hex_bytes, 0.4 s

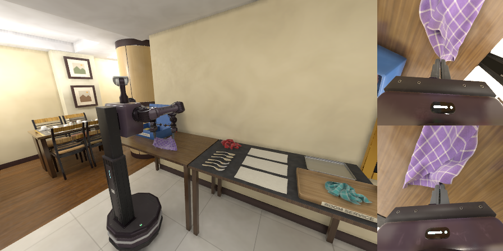R -188 552 1518, -5 100 -1, -20 0 98, 1. L -403 553 1555, 5 100 0, -16 0 -99, 3. Base. Camera 656, -1 26 96, 100 3 0

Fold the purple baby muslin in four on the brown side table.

8337666767C7800AFEFFF79481C6617FD80689BF29800800800
